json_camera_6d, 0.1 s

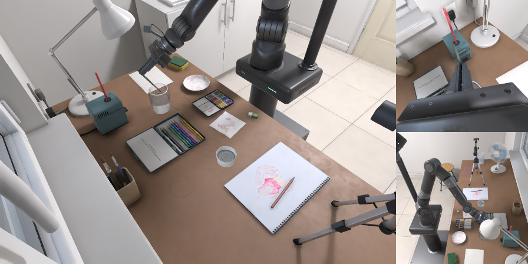R -213 -234 957, -73 61 29, -32 -70 64, 4. Camera 754, -3 -67 -74
{"arm": {"position": [-0.213, -0.234, 0.957], "rotation": [-0.598, -0.376, -0.708, -0.323, -0.695, 0.642], "gripper": 0.004}}

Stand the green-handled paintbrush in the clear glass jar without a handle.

{"arm": {"position": [-0.203, -0.213, 0.986], "rotation": [-0.599, -0.374, -0.708, -0.324, -0.695, 0.642], "gripper": 0.000}}
